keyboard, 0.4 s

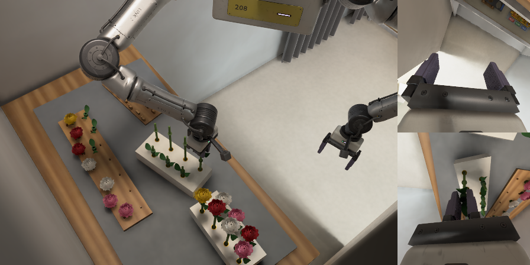R 32 1097 632, 0 100 1, -60 0 -80, 15. L 494 1174 655, -21 94 -27, -79 0 61, 94. Base. Camera 2131, 2 84 54, 100 -2 0

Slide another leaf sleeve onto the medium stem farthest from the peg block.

R> f21 x5
